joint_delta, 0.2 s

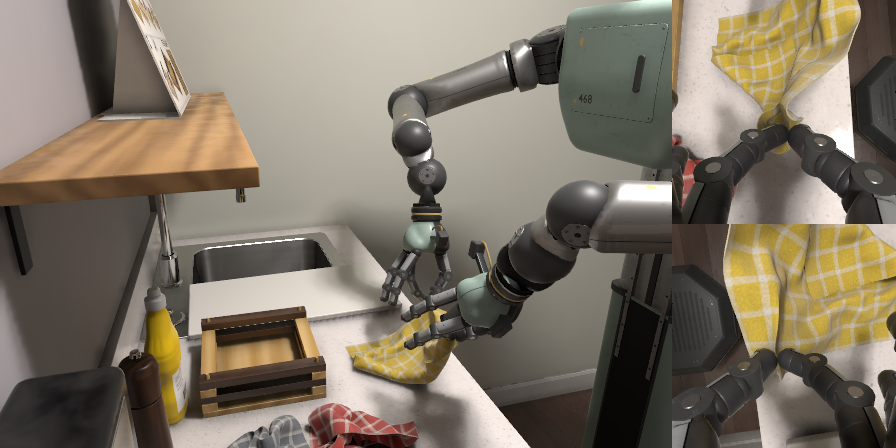R joints 68 34 -90 109 -64 -21 158, 458 -34 1010, 10 31 -95, 100 -3 9, 0, tips 0 -14 146, 23 77 146, 0 3 147, -23 77 145. L joints 48 58 -64 109 -56 -3 120, 492 153 1042, 14 -56 -81, -97 8 -22, 0, tips 0 12 146, 23 -78 145, 0 -4 148, -23 -78 145. Torso joints 938. Base. Camera 839 753 1465, -23 -91 -33, -97 25 -1

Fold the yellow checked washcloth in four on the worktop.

R511539510547506504482500t500517493i500501499m500478488r500501500 L502512510546497478535500t500485493i500500500m500524487r500500500 T501 B500500500
